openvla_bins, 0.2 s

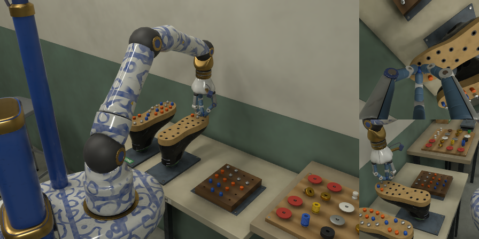R 92 -29 1475, 2 89 46, -95 -13 28, 7, tips 0 -11 146, 10 6 146, -10 6 146. Base. Camera 862, -2 -88 -47

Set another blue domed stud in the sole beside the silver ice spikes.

128 134 131 128 128 128 0 128 128 128 128 128 128 128 128 128 128 128 128
